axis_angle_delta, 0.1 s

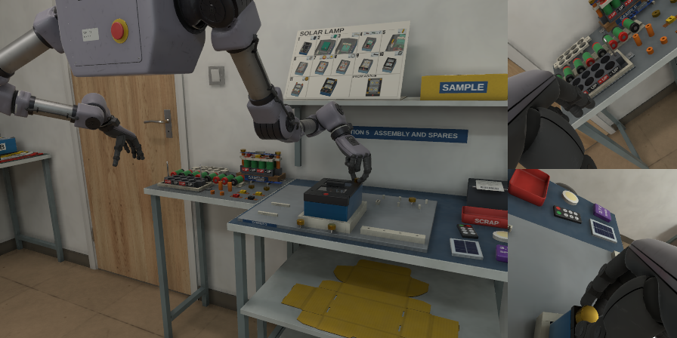R 524 -393 127, 1 0 -100, -42 -91 0, 14, tips 15 33 124, 22 62 125, 5 62 125, -12 42 56, -28 39 52. L 275 360 178, 0 0 -100, -100 0 0, 96, tips 15 12 123, 26 -105 124, 5 -106 125, -16 -106 122, -40 -102 103. Base. Camera -676 -678 451, 85 47 -23, 48 -88 -3

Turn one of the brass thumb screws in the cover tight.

right position: 0.0 0.0 0.1; rotation: 0.00 0.00 -1.00 26.5; gripper: 0.0; thumb: 0.1 0.0 0.0; index: 0.0 -0.1 0.0; middle: 0.0 -0.1 0.0; ring: 0.0 -0.1 0.0; little: 0.0 -0.1 0.1
left position: 0.0 0.0 0.0; rotation: -0.29 0.96 0.04 0.1; thumb: 0.0 0.0 0.0
base: 0.0 0.0 0.0
